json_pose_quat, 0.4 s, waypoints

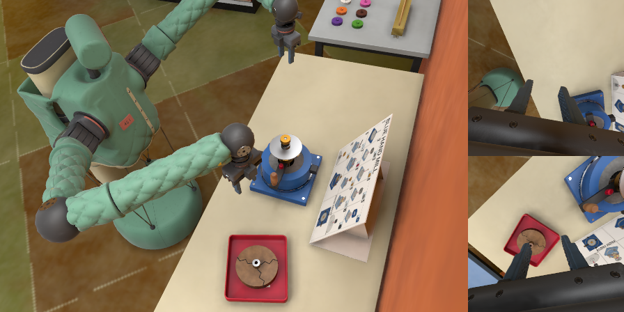R 790 -245 296, 0 0 -100, 39 92 0, 52. L 713 341 282, 0 0 -100, 87 -49 0, 44. Base. Camera 1124 -789 1288, -33 50 -80, 91 40 -12
{"right": {"position": [0.790, -0.245, 0.296], "rotation": [0.001, -0.196, -0.981, -0.001], "gripper": 0.052}, "left": {"position": [0.713, 0.341, 0.282], "rotation": [0.000, -0.863, -0.505, -0.002], "gripper": 0.044}, "base": [0.000, 0.000, 0.000]}

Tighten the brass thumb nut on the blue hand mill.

{"right": {"position": [0.784, -0.288, 0.302], "rotation": [0.002, -0.197, -0.980, 0.001]}}
